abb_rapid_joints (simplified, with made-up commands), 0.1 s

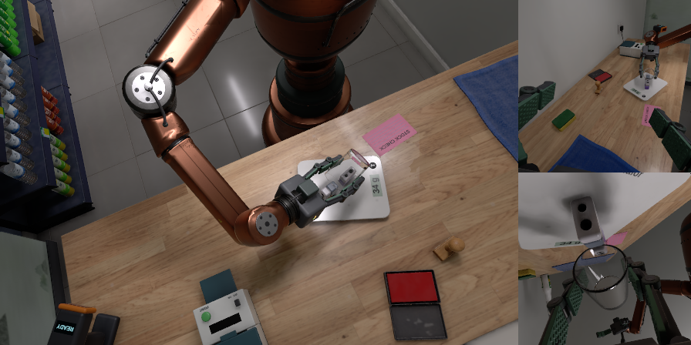R joints 36 85 -57 79 -17 77 67, 511 -364 97, 3 91 -41, -100 3 0, 61. L joints 58 60 -16 109 112 -64 141, 621 110 367, 25 -89 -38, -94 -12 -33, 138. Torso joints 407. Camera 665 -631 842, -36 14 -92, 63 77 -13
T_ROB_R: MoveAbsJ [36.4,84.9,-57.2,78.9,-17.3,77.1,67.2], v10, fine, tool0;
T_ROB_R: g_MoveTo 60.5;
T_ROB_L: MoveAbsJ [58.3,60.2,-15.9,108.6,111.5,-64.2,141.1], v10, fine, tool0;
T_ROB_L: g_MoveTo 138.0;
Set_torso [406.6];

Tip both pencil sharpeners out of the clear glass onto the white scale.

T_ROB_R: MoveAbsJ [35.7,84.2,-57.6,75.2,-16.9,80.1,65.3], v150, fine, tool0;
T_ROB_R: g_MoveTo 44.8;
T_ROB_L: MoveAbsJ [58.3,60.2,-15.9,108.7,111.5,-64.2,141.2], v10, fine, tool0;
